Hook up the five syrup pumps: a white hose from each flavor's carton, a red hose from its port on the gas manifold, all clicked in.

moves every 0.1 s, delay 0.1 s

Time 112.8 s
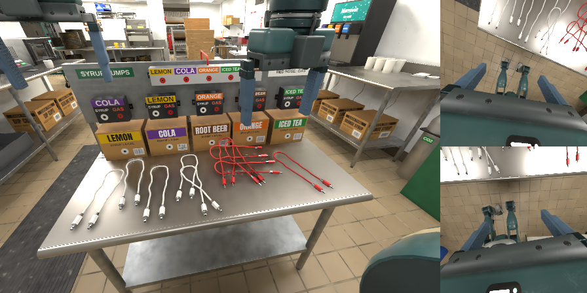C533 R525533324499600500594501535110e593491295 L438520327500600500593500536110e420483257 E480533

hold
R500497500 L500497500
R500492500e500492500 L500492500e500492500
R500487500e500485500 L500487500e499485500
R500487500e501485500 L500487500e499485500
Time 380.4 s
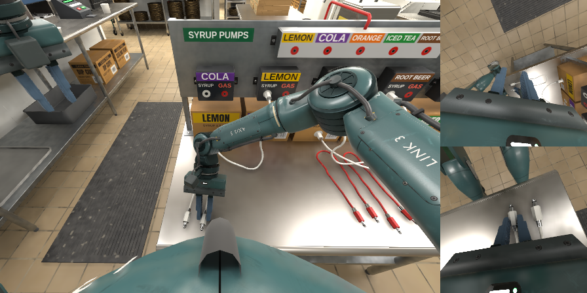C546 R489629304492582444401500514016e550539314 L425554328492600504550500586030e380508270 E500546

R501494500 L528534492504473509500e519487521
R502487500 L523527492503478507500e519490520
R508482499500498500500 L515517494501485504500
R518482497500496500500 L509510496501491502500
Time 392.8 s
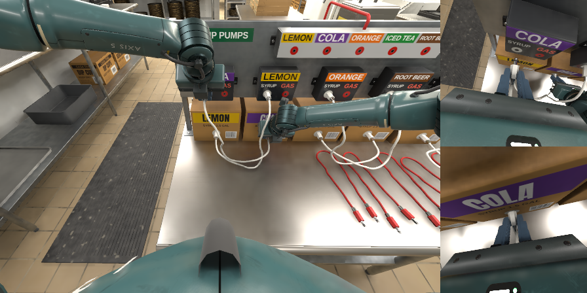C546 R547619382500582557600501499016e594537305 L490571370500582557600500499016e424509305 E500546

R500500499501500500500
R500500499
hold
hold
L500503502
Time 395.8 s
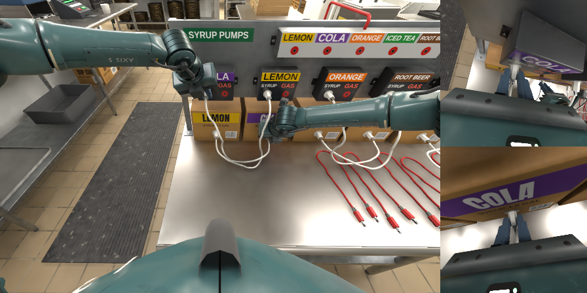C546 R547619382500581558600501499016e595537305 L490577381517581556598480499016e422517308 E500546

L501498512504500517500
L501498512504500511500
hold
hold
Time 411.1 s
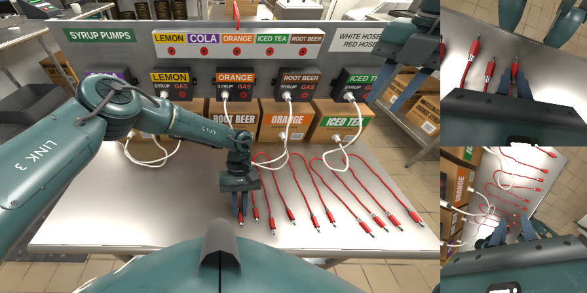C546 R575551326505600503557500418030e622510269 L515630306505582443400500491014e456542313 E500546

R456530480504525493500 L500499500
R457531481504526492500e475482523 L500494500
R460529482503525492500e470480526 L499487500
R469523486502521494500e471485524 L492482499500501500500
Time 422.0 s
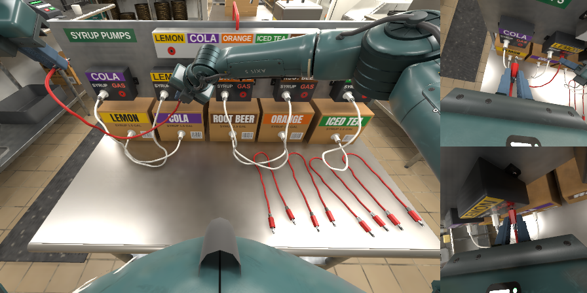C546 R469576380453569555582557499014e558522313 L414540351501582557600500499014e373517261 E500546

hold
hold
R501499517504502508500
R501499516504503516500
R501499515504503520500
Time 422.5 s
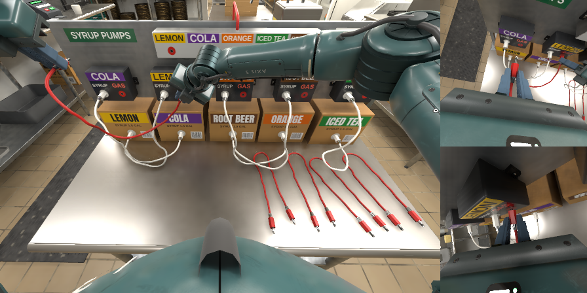C546 R469576380448565556578563499014e562524313 L414540351501582557600500499014e373517261 E500546

R501500515503502517500
R501500514502502504500e498499500
R501500514502502490500e481484499
R501500514502502482500
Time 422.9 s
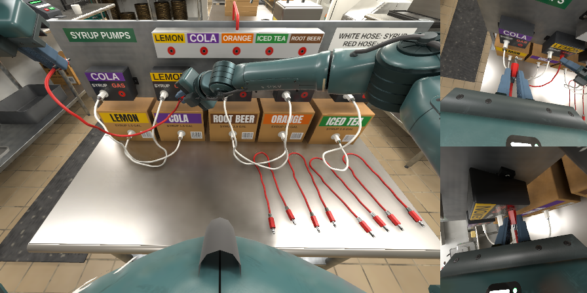C546 R469576380440557556568573500014e563523313 L414540351501582557600500499014e373517261 E500546

R501500513502502483500
R501500508502501489500
R501500503502500496500
R500500499501500499500
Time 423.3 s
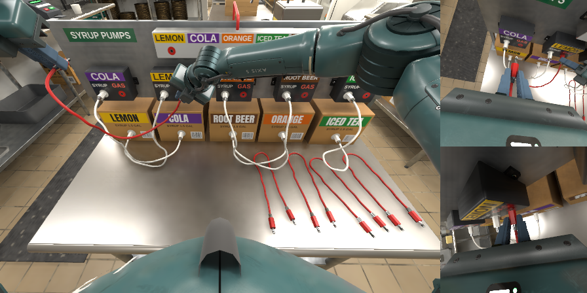C546 R469576380453568556582558499014e558519312 L414540351501582557600500499014e373517260 E500546

R500501497
R500501497500500500500
hold
hold
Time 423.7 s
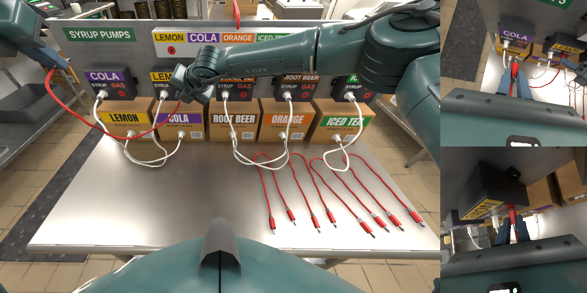C546 R469576380453567557582558499014e558519311 L414540351501583556600500499014e373517260 E500546

R500500504501500500500
R501499510502501501500
R501499514502501507500
R501499516502502515500
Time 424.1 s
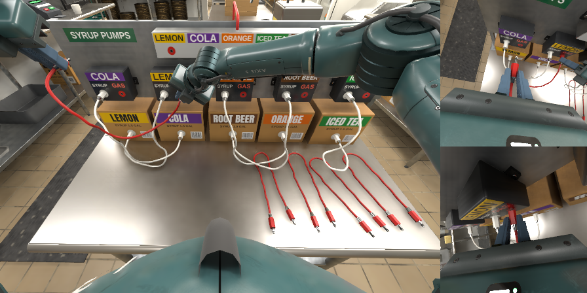C546 R469576381450566556579561500014e558521313 L414540351501582557600500499014e373517261 E500546

R501499517502502519500
R502499516503502517500
R502499516503502504500
R502499516502502490500
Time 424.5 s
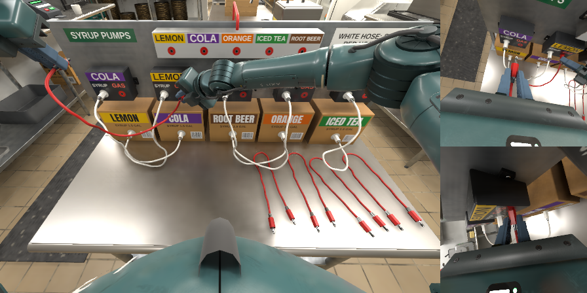C546 R469576381438555556567575500014e564525313 L414540351501582557600500499014e373517261 E500546

R502499516502503482500
R502499516503502484500
R501499515504502498500
R501499515504502509500
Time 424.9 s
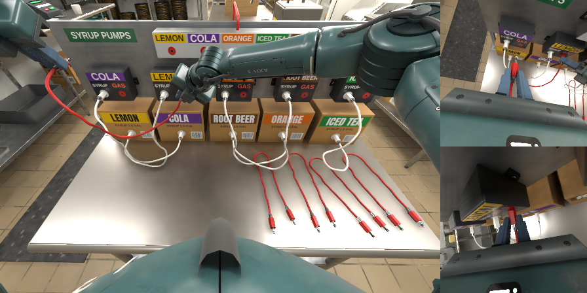C546 R469576381450567556580560499014e558520313 L414540351501582557600500499014e373517261 E500546

R501499515503502502500
R501499514502502491500e484493498
R501500508502501491500
R501500503502500496500
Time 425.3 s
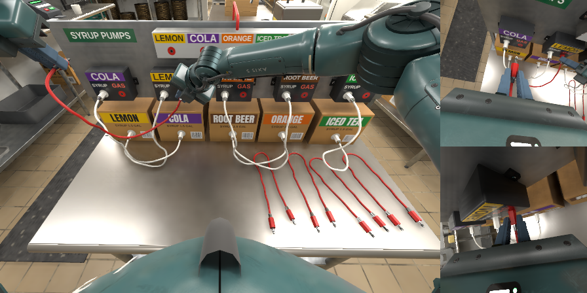C546 R469576381452568556581558499014e557519312 L414540351501582557600500499014e373517261 E500546

R500500499
R500500497500500500500
R500500497500500500500
hold
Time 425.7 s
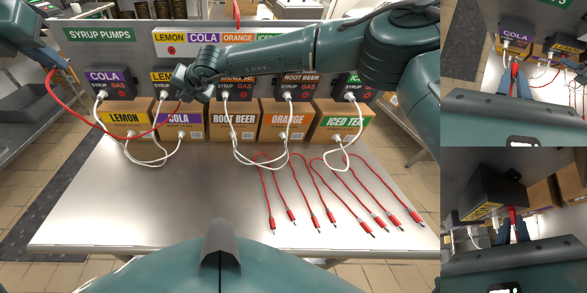C546 R469576380453568557582558500014e557518311 L414540350501583556600500499014e373517260 E500546

hold
R500500504501501500500
R501499511501501501500
R501499515502501508500
R501499517503502515500
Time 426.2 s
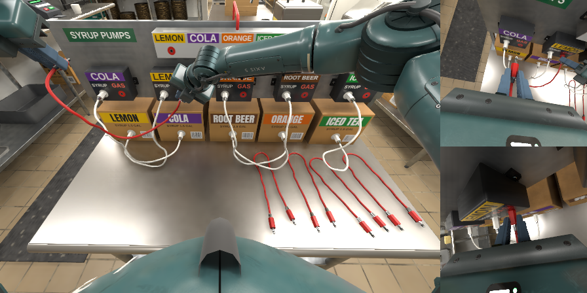C546 R469576382452567556581559499014e557520312 L414540351501582557600500499014e373517261 E500546

R501499517503502519500
R501499517502502516500
R502499516502502503500e497502501
R501500516503502489500e481488498
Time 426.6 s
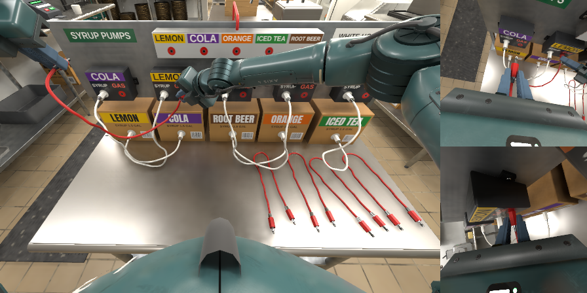C546 R469576382438555556566575500013e563523313 L414540351501582557600500499014e373517261 E500546

R501500516503502482500
R501500516503502484500
R501500516504502497500
R501500516504502509500
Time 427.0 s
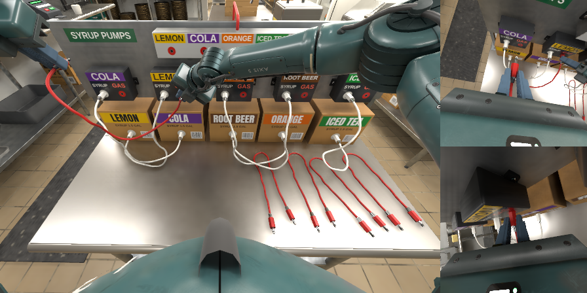C546 R469576382451567556580560499013e557518312 L414540351501582557600500499014e373517261 E500546

R501500516503502502500 L500502503
R501500515502502491500
R501500509502501491500
R501500503502500497500
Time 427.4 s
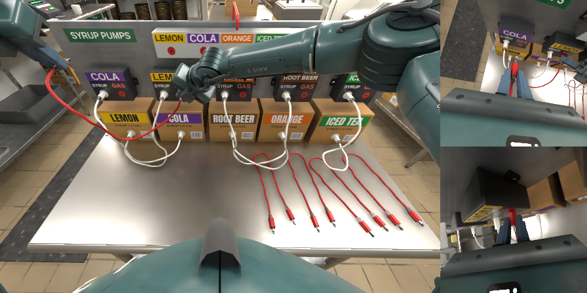C546 R469576382452567556581559499013e556518312 L414540351501582557600500499014e373517261 E500546

R500501500501500499500
R500501498
R500501497
hold
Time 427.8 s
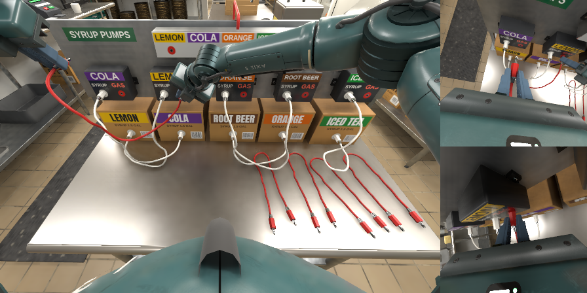C546 R469576381453567557582558500013e556517311 L414540350501583556600500499014e373516260 E500546

hold
R500500504
R501499510501501501500
R501499514502502508500e503506502
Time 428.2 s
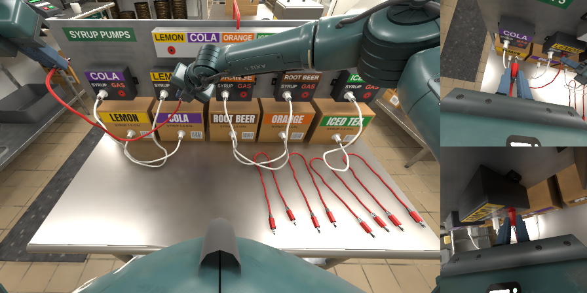C546 R469576382453568556582557500013e555518311 L414540351501582557600500499014e373517261 E500546

R501499517502502515500e511508502
R502499518503502519500
R502500518503502517500
R502500518502502504500
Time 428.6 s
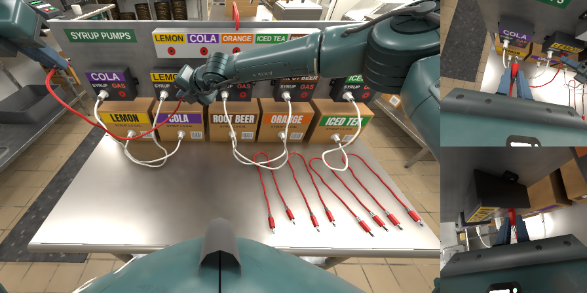C546 R469576382439556556568573500013e562521313 L414540351501582557600500499014e373517261 E500546

R502500518502503490500
R502500518503503483500
R501500518503503484500
R501500518503503497500
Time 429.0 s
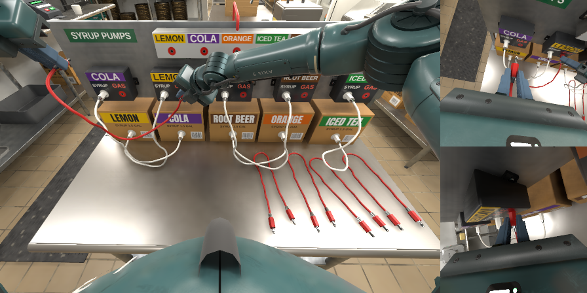C546 R469576382448565556578563500013e555517312 L414540351501582557600500499014e373517261 E500546

R501500518503502508500e501503501
R502499518503502502500
R501499517503502492500
R501500511502502491500
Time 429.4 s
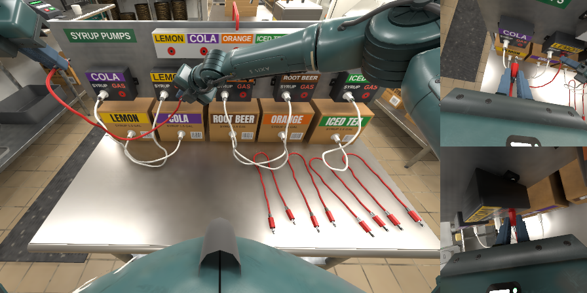C546 R469576382449565556578562500013e555516311 L414540351501582557600500499014e373517261 E500546

R501500505502501496500
R500501502
R500501500501500500500
R500501499
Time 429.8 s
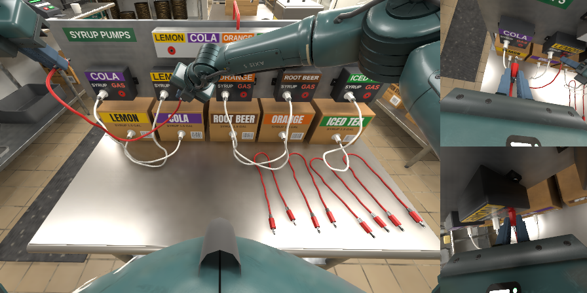C546 R469576381453568556582557500013e554514310 L414540351501583556600500499014e373517260 E500546

hold
hold
R500501499500500500518 L506499501
L514498502
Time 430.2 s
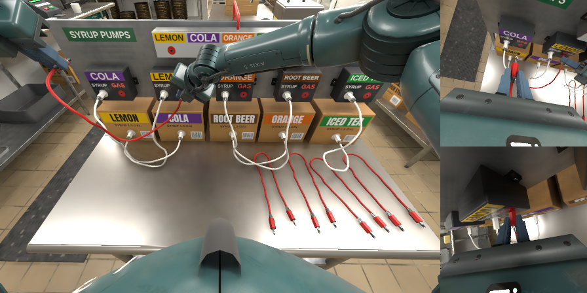C546 R469576381452568556582557500013e554514310 L414540351501583556600500499014e373516261 E500546

L527497504
R501498500 L536496506
R503495497 L537495507
R507490492 L532496506
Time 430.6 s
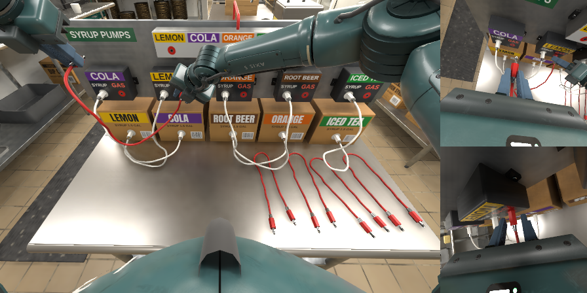C546 R470576381452568556582557500031e555513310 L427539353500583556600500499014e379510268 E500546

R515483484499501499500 L521497503e511488510
R523479477498502498500 L515498502
R536480471497503496500e531468483 L519497503
R546486468495504494500e535469479 L526497504
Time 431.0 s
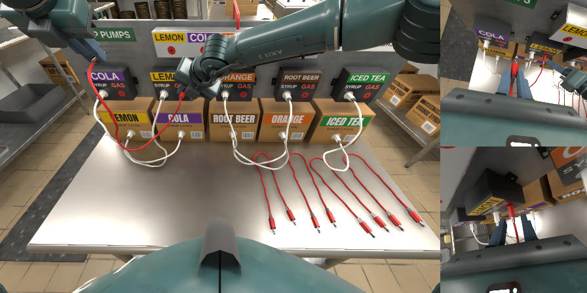C546 R478568373455569556583556498031e565502305 L436538354501583556600500499014e384505273 E500546

R552490466493506493500e537474477 L528496504
R553492466491507493500e538480477 L524497504
R552492468491507493500e537484476 L518498503
R550492470491506493500e535488476 L516498503
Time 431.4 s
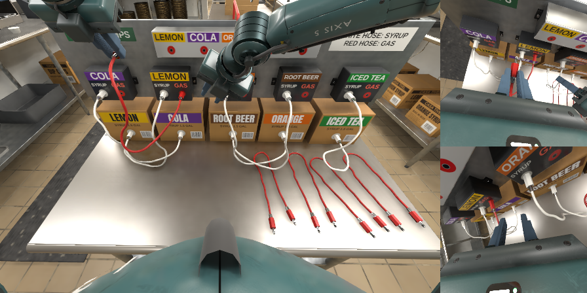C546 R500563358467579552587547485031e581492294 L447536356500583556600500499014e390501278 E500546

R542494476492505494500 L521497504
R532495483493505496500 L528496505
R521497489495503497500 L526497504
R514498493497502498500 L520498504
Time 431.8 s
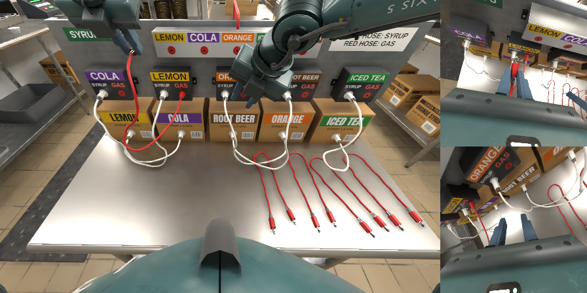C546 R516560349476586546588539474031e591491287 L457535358500583556600500499014e397498283 E500546

R515497492497503498500 L516499504
R523496490496504497500 L516500507
R535493485493505496500e520499483 L516505517e517497512
R544491482491506496500 L514510526
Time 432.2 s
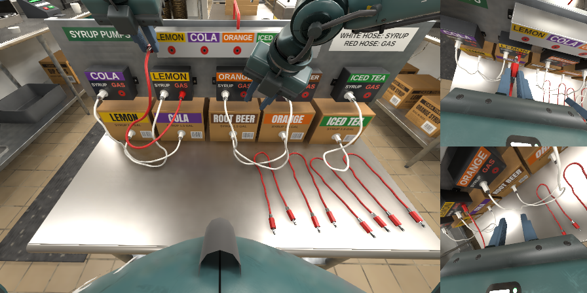C546 R525559345481589542588534468031e598490282 L465535361501583556600500499014e404496288 E500546

R543491483491507496500e528510483 L508510523
R537493486492506496500e524512487 L503507515
R526495490494505497500 L499503508
R517496494496503498500
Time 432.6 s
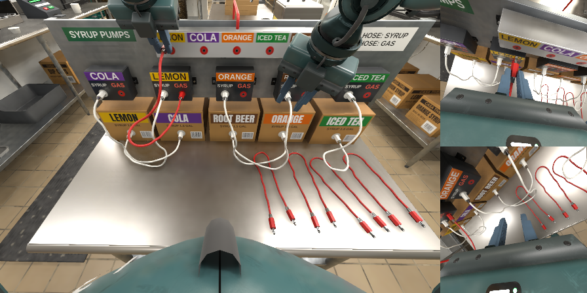C546 R542555338489594532587525456031e608494276 L468539369501583556600500499014e408498292 E500546

R516497495496503499500 L500500500
R519495494495504499500
R530492493493506498500e515512492
R541490491491508497500
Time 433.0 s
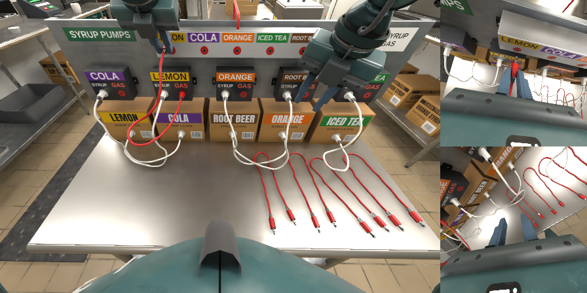C546 R550553336493596526584520450031e613497273 L468539370501583556600500499014e408498292 E500546

R551488489488509497500
R555485489487511498500e517515488
R550487491488510498500e513514492
R542490494490509498500
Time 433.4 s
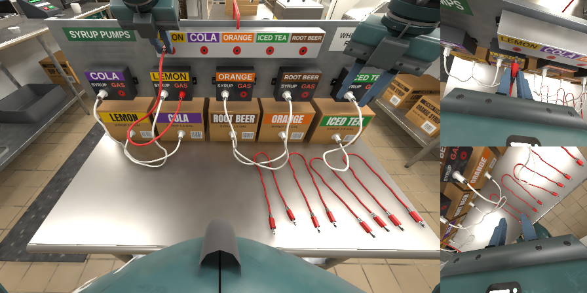C546 R572547331498600509576507436031e620504267 L468539370501583556600500499014e408498292 E500546

R528492496493506499500
R517495498496504500500
R508498499498502499500
hold
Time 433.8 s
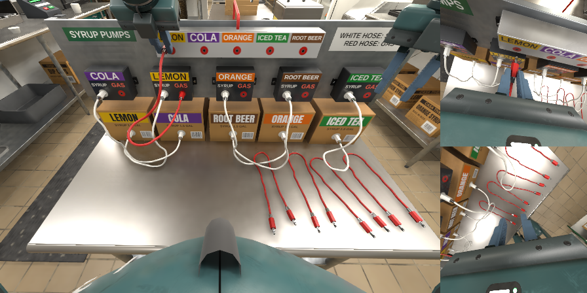C546 R583545330499600500571501429031e621505266 L467539370501583556600500499014e408498292 E500546

R500500500
hold
hold
L500503502
L500507505499500500500
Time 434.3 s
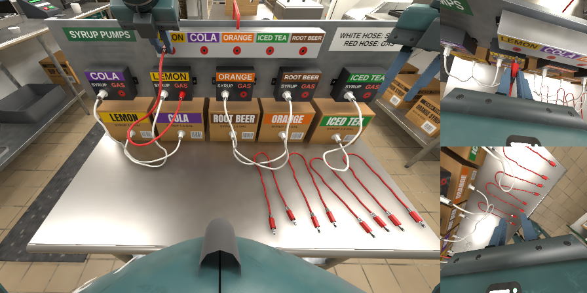C546 R584545329500600500571500429031e621505266 L468539370501583556600500499014e408498292 E500546

L500510509
L500510512499501500500
L500508511
L500504508
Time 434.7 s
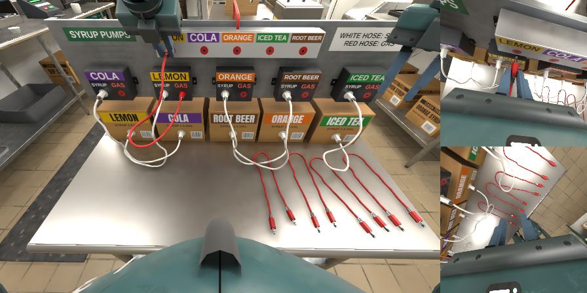C546 R584545329500600500571500429031e621505266 L467543374501583555600500498014e410500295 E500546

L500502507
L500501507
L500501508
L500500508
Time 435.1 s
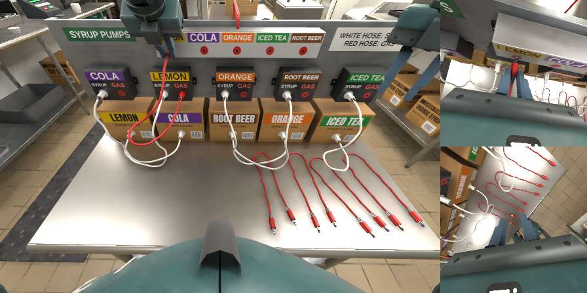C546 R584545329500600500571500429031e621505266 L467544377501583555600500498014e411501296 E500546

L500500506
hold
hold
hold
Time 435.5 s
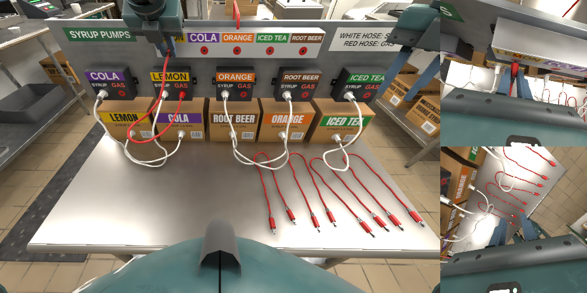C546 R584544329500600500571500429031e621505266 L467544378501584555600500498014e412501297 E500546

L500500505
L500500508502500500500
L500500511
L500499513
L500499515503500499500
